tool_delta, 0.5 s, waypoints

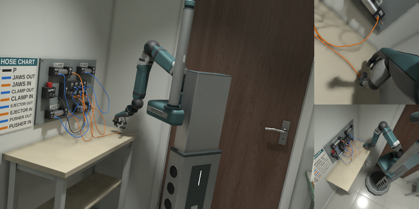R -173 559 2041, -1 99 10, -80 -7 59, 12, tips 17 28 107, 17 65 108, 6 43 74. Base. Camera 602, 3 18 98, 99 -15 0

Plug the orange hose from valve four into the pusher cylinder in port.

R479495540500499504501t500500500i500500500m500500500 B500500500
